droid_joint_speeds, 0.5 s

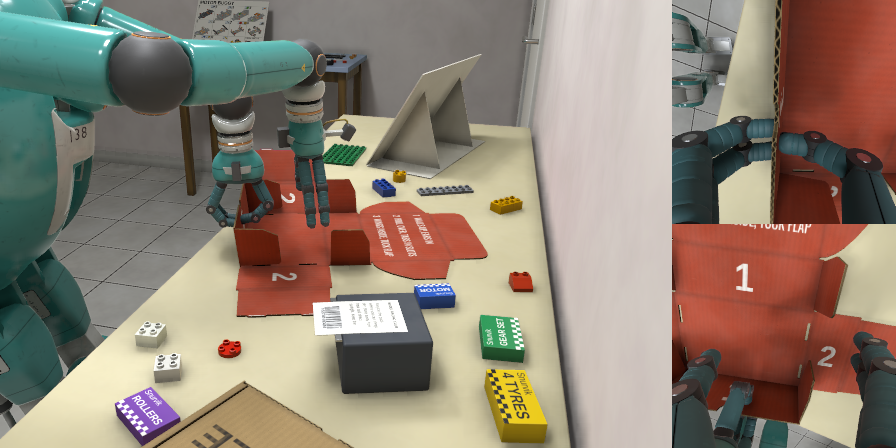R joints 88 41 -73 82 86 -81 138, 533 -84 112, 3 7 -100, 18 -98 -7, 126, tips 0 -72 146, 12 75 147, -12 75 146. L joints 75 22 -66 92 -116 93 81, 414 -33 41, 4 -1 -100, 100 0 4, 0, tips 0 3 125, 12 -12 129, -12 -13 129. Torso joints 472. Base. Camera 505 -1075 498, 7 91 -40, 100 -7 1

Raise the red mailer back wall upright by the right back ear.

[-0.37, 0.31, 0.40, -0.10, 0.37, 0.34, -1.97, 0.00, 0.000, -0.002, -0.001, 0.000, 0.000, 0.000, 0.000, 0.000, 0.000, 0.00, 0.00, 0.00, 0.00, 0.00, 0.00, 0.00, 1.00, 0.000, 0.000, 0.000, 0.000, 0.000, 0.000, 0.000, 0.000, 0.000, 0.000, 0.000, 0.000, 0.000]
